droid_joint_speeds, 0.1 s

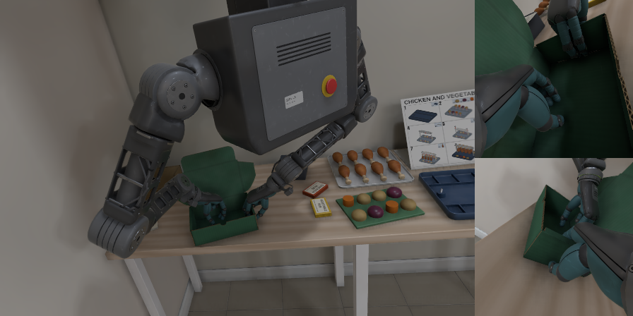R joints 16 42 -90 113 -23 -38 58, 227 -5 17, 10 13 -99, 62 77 17, 5, tips 17 49 119, 25 67 126, 7 72 127, -10 42 53. L joints 5 39 -45 102 61 -52 -55, 334 110 18, 0 0 -100, -9 100 0, 24, tips 15 -27 124, 24 -66 125, 6 -66 125, -11 -40 67. Torso joints 626. Base. Camera -523 441 680, 79 -44 -42, -55 -82 -18

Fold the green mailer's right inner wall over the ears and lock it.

[-0.19, 0.11, 0.13, 0.11, -0.40, 0.12, 0.19, 1.00, 0.000, 0.000, 0.000, 0.000, 0.000, 0.000, 0.000, 0.000, 0.000, 0.000, 0.000, 0.000, 0.00, 0.00, 0.00, 0.00, 0.00, 0.00, 0.00, 0.75, 0.000, 0.000, 0.000, 0.000, 0.000, 0.000, 0.000, 0.000, 0.000, 0.000, 0.000, 0.000, 0.001, 0.000, 0.000, 0.00]
